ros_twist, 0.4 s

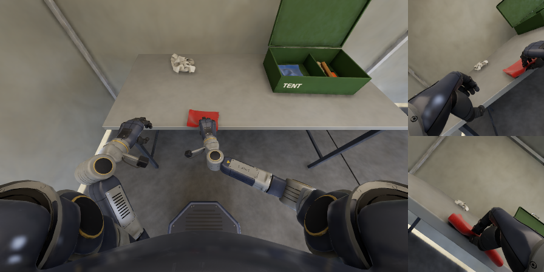R 535 11 21, 71 13 -69, 68 12 72, 1, tips 15 36 125, 20 51 126, 5 52 126, -13 47 121, -28 49 109. L 416 231 121, 49 -8 -87, -86 12 -50, 36, tips 15 -21 124, 21 -72 125, 4 -72 125, -13 -72 122, -28 -75 109. Base. Head 0 57. Camera 102 0 583, 54 0 -84, 0 -100 0

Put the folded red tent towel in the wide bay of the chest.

right_twist: {linear: {x: 0.008, y: -0.002, z: 0.030}, angular: {x: -0.02, y: 0.18, z: 0.03}}
right_gripper: {position: 0.000}
right_thumb: {thumb_x: 0.000, thumb_y: 0.000, thumb_z: 0.000}
right_index: {index_x: 0.000, index_y: 0.000, index_z: 0.000}
right_middle: {middle_x: 0.000, middle_y: 0.000, middle_z: 0.000}
right_ring: {ring_x: 0.000, ring_y: 0.000, ring_z: 0.000}
right_little: {little_x: 0.000, little_y: 0.000, little_z: 0.000}
left_twist: {linear: {x: 0.000, y: 0.000, z: 0.000}, angular: {x: 0.00, y: 0.00, z: 0.00}}
left_gripper: {position: 0.036}
left_thumb: {thumb_x: 0.000, thumb_y: 0.000, thumb_z: 0.000}
left_index: {index_x: 0.000, index_y: 0.000, index_z: 0.000}
left_middle: {middle_x: 0.000, middle_y: 0.000, middle_z: 0.000}
left_ring: {ring_x: 0.000, ring_y: 0.000, ring_z: 0.000}
left_little: {little_x: 0.000, little_y: 0.000, little_z: 0.000}
cmd_vel: {linear: {x: 0.000, y: 0.000}, angular: {z: 0.000}}
head: {pan: 0.00, tilt: 0.00}
